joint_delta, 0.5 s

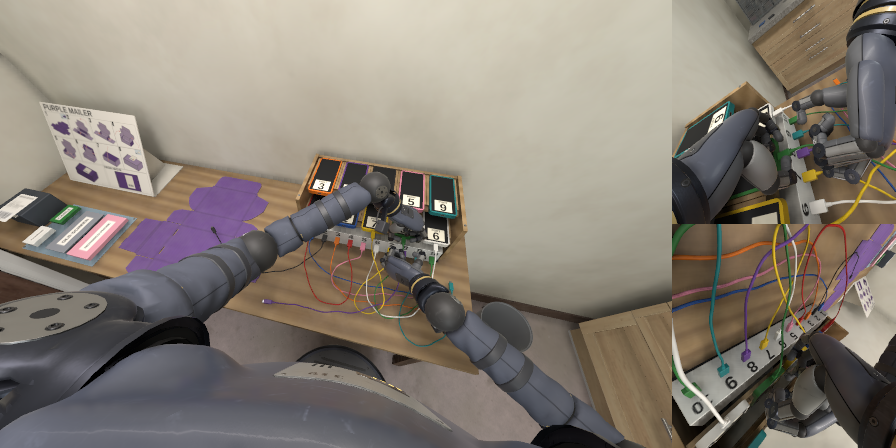R joints 5 39 -50 122 -11 -39 -57, 465 -101 115, 96 -12 -26, 0 91 -42, 29, tips 16 16 107, 16 77 108, 6 44 74, -10 40 66, -21 39 60. L joints 42 6 -52 78 61 -70 -34, 499 -100 114, -6 -6 -100, -13 99 -5, 13, tips 17 -27 106, 17 -67 107, 6 -44 74, -10 -40 66, -21 -39 59. Torso joints 790. Base. Head 14 55. Camera 120 17 691, 56 14 -82, 24 -97 0

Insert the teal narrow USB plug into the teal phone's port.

R500501501500501501501501t500500500i500500500m500500500r500500500l500500500 L507532515565513461532499t500501500i500500500m500500500r500500499l500500500 E501500
